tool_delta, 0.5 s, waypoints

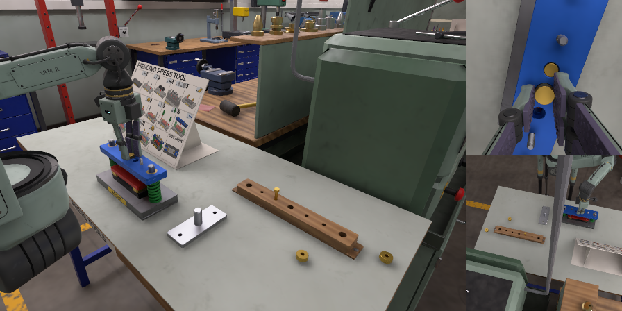R -266 356 681, 0 100 0, 48 0 88, 18. Base. Camera 485, 1 47 88, 100 -2 0

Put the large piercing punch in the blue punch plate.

R500500501500500500510
